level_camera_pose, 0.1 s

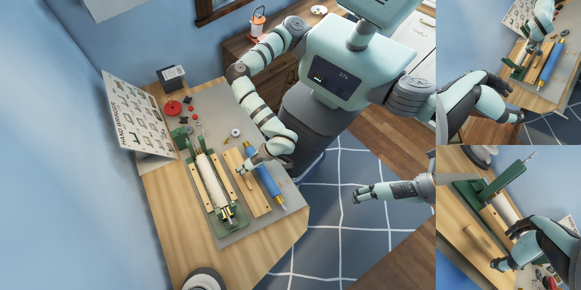R 73 771 281, -15 98 10, -90 -9 -43, 52, tips 13 7 105, 18 71 105, 4 72 105. L 360 559 121, 0 100 0, 100 0 4, 41, tips 13 -12 105, 18 -66 106, 3 -65 105. Base. Camera 875, -5 89 45, 100 6 0
R518693320485598510410491457052t500500500i500500500m500500500 L590640280500600500600500504041t500500500i500500500m500500500 B500500500

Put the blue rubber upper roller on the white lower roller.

R530696323495600503409497458052t500499500 Li500499500
